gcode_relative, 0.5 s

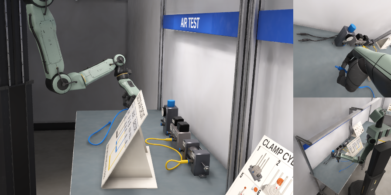R 373 347 101, -17 0 -98, 95 -26 -17, 0, tips 23 44 127, 25 69 130, 8 54 76, -14 52 67. Base. Camera 1143 -1322 565, -37 91 -21, 92 38 3

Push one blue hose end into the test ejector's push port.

G91 G1 X91.7 Y-63.6 Z6.3 A1.7 B1.7 C-19.4 S0.0
M100 (thumb) -0.1 -1.2 0.7
